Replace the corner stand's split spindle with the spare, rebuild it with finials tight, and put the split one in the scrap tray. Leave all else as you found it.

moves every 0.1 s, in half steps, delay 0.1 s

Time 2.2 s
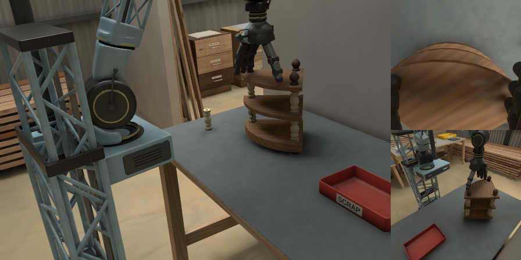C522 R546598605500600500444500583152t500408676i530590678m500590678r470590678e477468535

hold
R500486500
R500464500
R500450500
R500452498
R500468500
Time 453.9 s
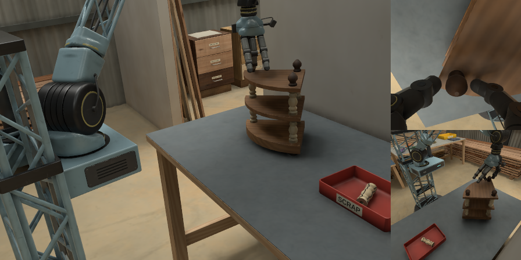C522 R542598636500600499509499400042t500467676i530617663m500532678r470618662e448492580

R500498498500404502500
R502500500500404500500r500501499
R500500500500404500500
R498498500502404500500
R500500500500404500500
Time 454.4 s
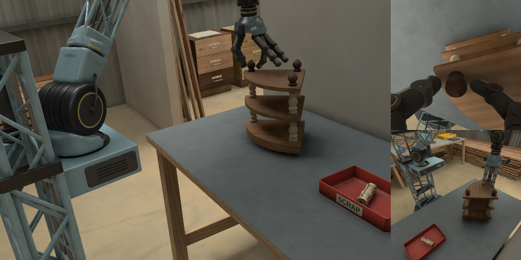C522 R542597635500600500586500448042t500466676i530625657m500532678r470624657e454488573

R500500500500404500500
R500500500500404500500e518494480
R500500498502404502500
R500500498500404502500
R500500498500404500500
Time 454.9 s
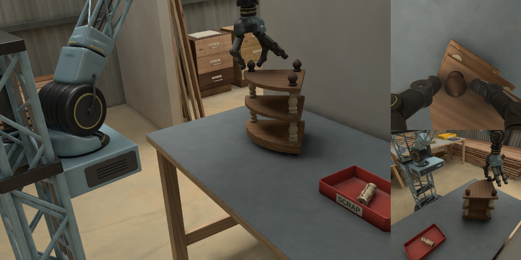C522 R542597636501600500595499530042t500466676i530625657m500532678r470625657e459486567

R500500500500404500500
R500500500500404500500
R500500500500404502500
R500500500502404502500
R500498498502404500500
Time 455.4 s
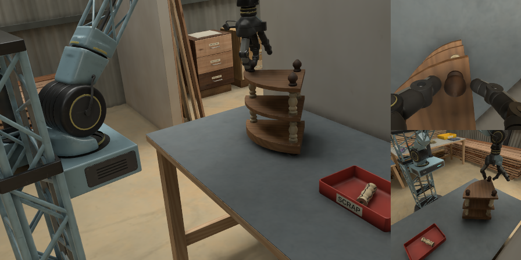C522 R542597636500600500541499591042t500466676i530625657m500532678r470625657e465486561

R502498498500404500500
R500500500500404500500
R500502500500404500500e518502484
R500500498502404500500
R498498500500404500500
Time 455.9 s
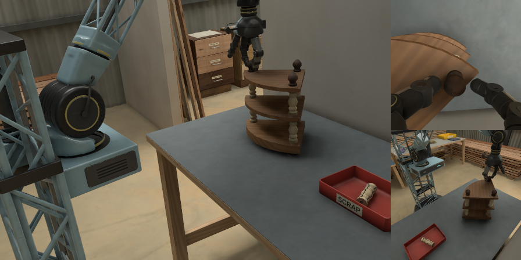C522 R542597636500600501467499594042t500466676i530625657m500532678r470625657e470486555

R500500500500406500500
R500502500500404500500t500501500m500498500
R500500498500404502500t500503499i500499500m500496499r500499501
R500498498500406502500t500501500i500500499m500499500r500501500
R502500500502436500500i500501499
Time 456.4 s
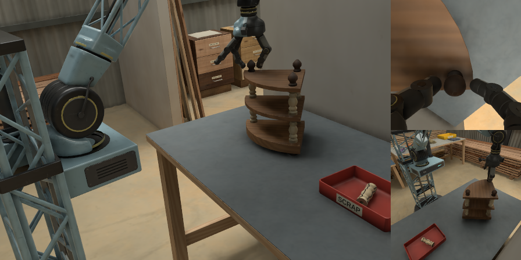C522 R542597635500600501405499530040t500467676i530624658m500530678r470625657e476487550

R500500500502470500500i500503497
R500498500500494500500i500503497
Ri500505496
R500500500i500503497
Rt500503500i500504496m500498500
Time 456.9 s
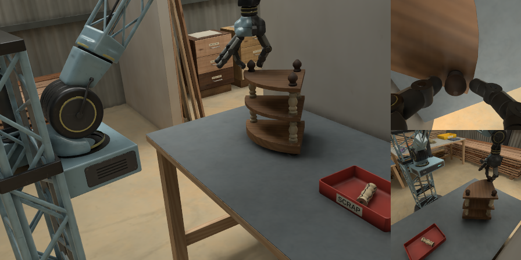C522 R542597635499600501400499501040t500467676i530620661m500530678r470624657e479488548

R500500500500502498500t500506500m500494500
Rt500505500i500504496m500495500
Rt500505500m500496500
Rt500505500m500496500
Rt500499500m500499500
R500500500500512500500t500506498i500504497m500490497r500499501
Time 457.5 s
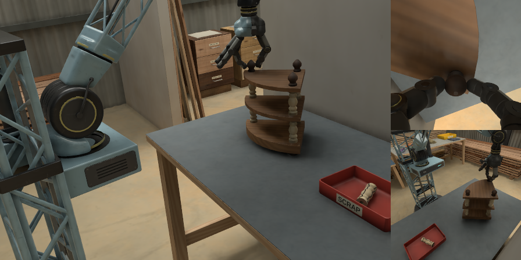C522 R543597635500600501400500502030t500473676i530620661m500525678r470624658e478487548

R500500500500546500500t500515494i500500499m500477491r500496504
R500500500500578500500t500523491i500496503m500466485r500492507
R500498500500594500500i500492506r500491507
R500498500500596500500t500522491i500492506r500492506
R500498500500596500500i500492506r500492506
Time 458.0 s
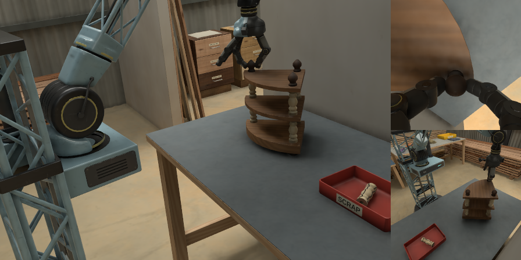C522 R542597635500600501411500545025t500474675i530617663m500523677r470617663e475487551

R500498500498594500500i500492505r500492505
R500498500498594500500i500492505r500492505
R500498500500594498500i500492505r500495503
R500498500500594498500i500492505r500494503
R500500500500500500500
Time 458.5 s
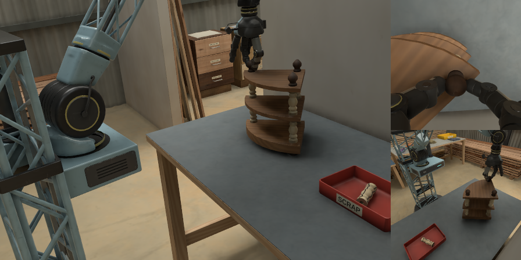C522 R543597635500600501473500596025t500474675i530605671m500523677r470606671e469486556

Rr500495503
Rr500495503
hold
Rr500498501
hold
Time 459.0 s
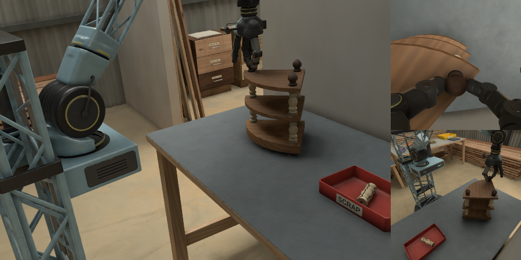C522 R543597635500600501473499596025t500474675i530599675m500522677r470599675e470486556

R500498500500506500500
R498496500500516500500
R498496500500518500500
hold
hold
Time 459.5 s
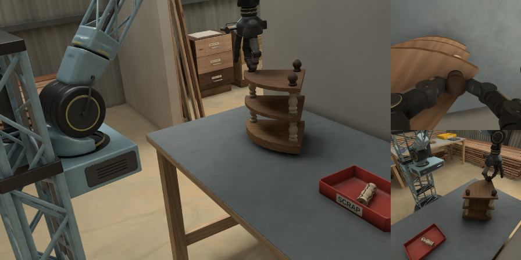C522 R543597635500600501481499598025t500474675i530599675m500522677r470598675e469486557

R500496500500504500500
R500496500500520500500
R500496498498540500500
R498496500498550500500
R498498500500552500500
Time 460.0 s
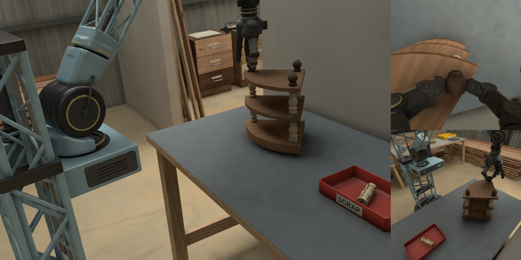C522 R543597635500600501491499600025t500474675i530599675m500523677r470598675e468486558

R498496500500552500500
R498496500500550500500
R498498500500532500500
hold
hold
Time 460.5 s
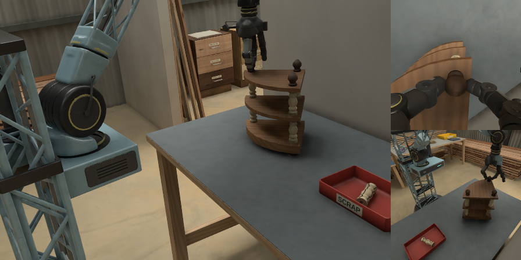C522 R543597635500600501536499593025t500474675i530599675m500523677r470598675e466486560

R498496500498522500500
R498496500498544500500
R498498500500556500500
R498496500500556500500
R498496500500558500500
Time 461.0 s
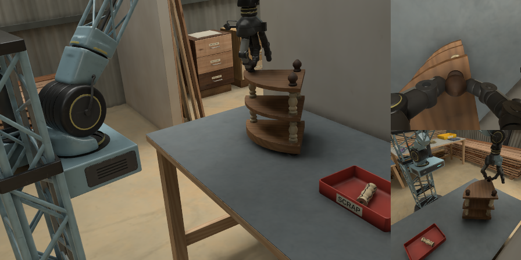C522 R543597635500600500554500584025t500474675i530599675m500523677r470598675e464486562

R498498500500558500500
R498496500500558500500
R498498500498556500500
R498498500498556500500
R498496500500556500500
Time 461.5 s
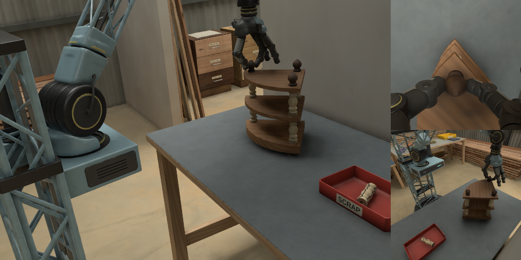C522 R543597635500600501590500544025t500474675i530599675m500523677r470598675e461486565

R498498500500558500500
R500498500500558500500
R500498500500556500500
R500496500500556500500
R498498500500556500500
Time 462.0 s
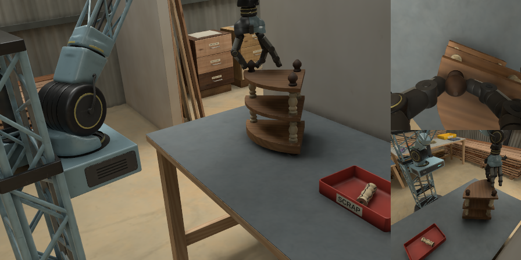C522 R543598635500600500600500495025t500474675i530599675m500523677r470598675e457487569

R500498500500558500500
R500496500500558500500e484506520
R500496500500556500500
R500498500500556500500
R500498500500556500500
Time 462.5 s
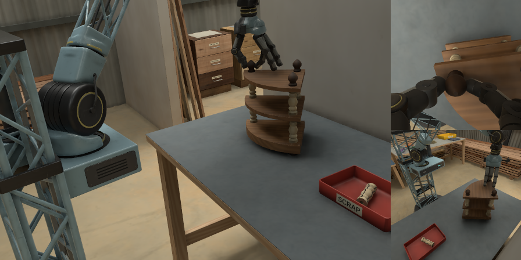C522 R542598635500600500585500448025t500474675i530599675m500523677r470598675e454488573

R500498500500558500500
R500496500500558500500
R500496500500556500500
R500498500500556500500
R500496500500556500500
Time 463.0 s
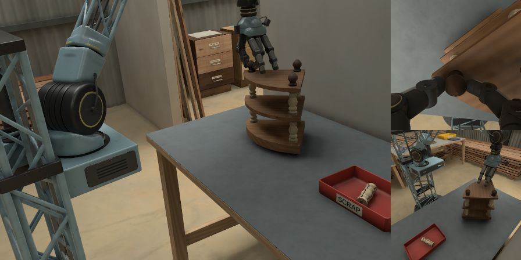C522 R542598635500600500553500416025t500474675i530599675m500523677r470598675e451489577

R500496500500556500500
R500498500502558500500
R500498500502558500500
R500496500500556500500
R500496500500556500500
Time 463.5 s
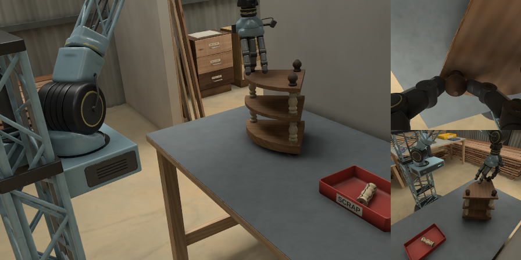C522 R542598635500600501501501400025t500474675i530599675m500523677r470598675e448491580

R500496500500556500500
R500496498500554500500
R500498500500534500500
hold
R500496498500502500500
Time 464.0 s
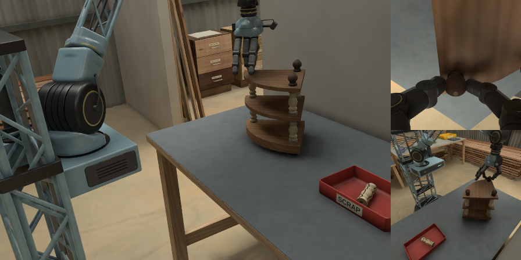C522 R542598635500600500460500409025t500474675i530599675m500523677r470598675e445493584

hold
hold
Rt500511497m500483494
R500496498502500500500t500501500m500499500
Rt500499500m500501500
R500498500500494500500
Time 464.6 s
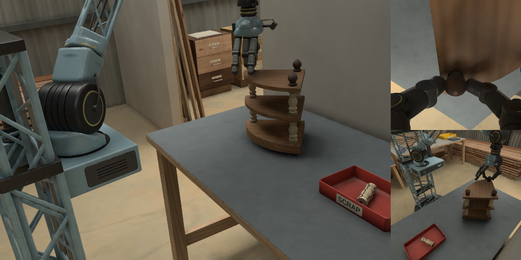C522 R542598635500600500458500409027t500473676i530599675m500523678r470598675e445493584

R500500500500460500500t500500499m500500499
R500500500500424500500t500500499m500500499
R502498498500404500500t500495500i500502499m500504500r500502499e518488476
R500500498500400500500t500493500i500513492m500507500r500514492
R498500502500400502500t500492500i500519488r500520487
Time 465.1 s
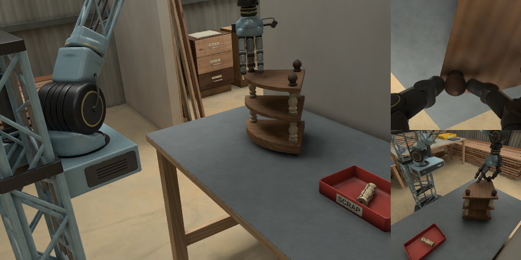C522 R543597635500600500499500400031t500471675i530600675m500526677r470598675e447491581

R500498500500400502500t500497500i500518487m500503500r500518487
R502500500500400500500i500512491r500513490
R500500500502400500500i500508493r500508493
R498498498502400500500r500505495
R500498498500402500500i500502498
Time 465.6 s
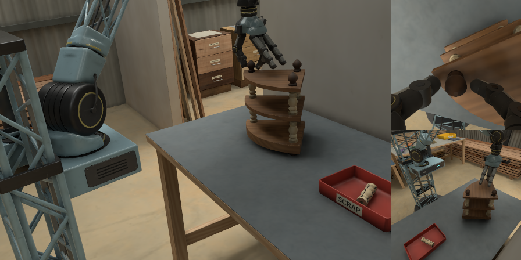C522 R542597635500600500576500435043t500465675i530622659m500531678r470622660e453489574

R500500500500404500500i500505496r500502498
R500500502500406502500i500505496
R500500500500406502500
R500500500500406500500
R500498500502404500500
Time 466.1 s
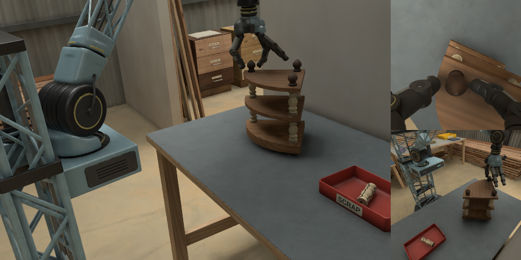C522 R542597635500600500599500514043t500466675i530624657m500531678r470624657e459487567

R500498498502404500500e518496480
R502500498500404502500
R498502500500406500500i500501499m500499500
R500500500500406500500t500506499i500499500m500490498r500498502
R500498498500428500500t500502501i500501498m500499501r500501500
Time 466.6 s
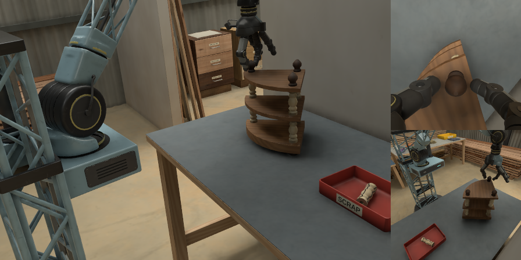C522 R542597635500600500562500578043t500466675i530623658m500531678r470624657e464486562

R500498500500464500500t500507499i500501499m500491498r500498502
Rt500499501i500505496m500504501r500501500
hold
hold
Rt500502500m500499500
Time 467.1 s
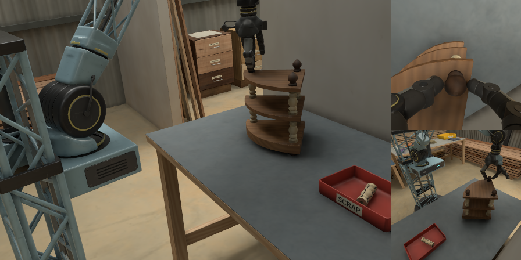C522 R542597635500600500526500597036t500469676i530623659m500528677r470624658e466486560

Rt500505500m500496500
hold
Rt500505500m500496500
Rt500505500m500496500
R500500500500504500500t500499500m500496500
R500500500500522500500t500505498m500494498r500499501
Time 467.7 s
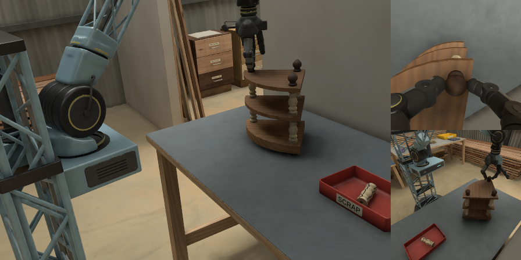C522 R542597635500600500526500596029t500473676i530625657m500525678r470624657e466486560

R500502500500544500500t500513495i500496503m500481493r500494505
R500502500500556500500t500522492i500493506m500470487r500493506
R502500500500560500500t500523491i500493506m500468485r500492506
R502500500500560500500t500523491i500492506m500468485r500492506
R500500500500560500500i500492506r500492506
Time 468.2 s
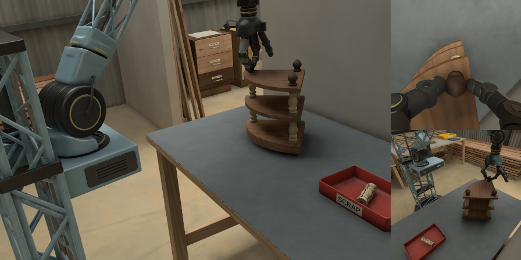C522 R542597635500600500558500581025t500475675i530619662m500523677r470618663e464486562

R500498500500558500500i500492506m500468486r500492505
R500498500500558500500i500492505r500492505
R500500500500558500500i500492505r500492505
R500500498500560500500i500494504r500492505
R500500498500560500500i500493504r500492505
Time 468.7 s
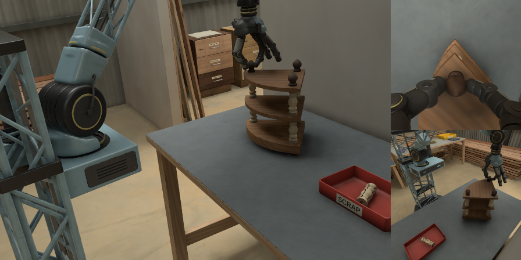C522 R542597635500600501591500542025t500475675i530607671m500523677r470606671e461486565

R500500498500558500500
R500500498500558500500i500498501
R500498498500558500500i500498501r500499500
R500498498500560500500
R500500498500558500500
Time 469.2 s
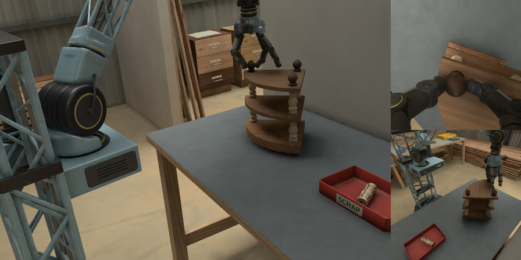C522 R542597635500600501600500491025t500475675i530601674m500523677r470598675e457487569

R500500498500558500500r500498501
R500498498500558500500
R500498498500560500500
R500500498500560500500e482506522
R500500498500560500500
